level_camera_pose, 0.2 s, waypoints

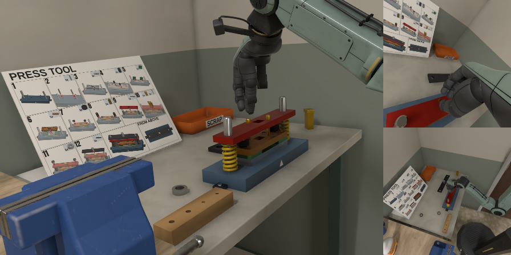R 115 156 797, -2 100 3, -7 -3 100, 14, tips 20 40 148, 31 72 150, 8 73 150, -13 48 80. Base. Camera 306, -2 24 97, 100 8 0
R529539449498600503493497600014t500500500i500500500m500500500r500500500 B500500500

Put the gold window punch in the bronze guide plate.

R531536455499600502502498600028t500491500i500509500m500508500
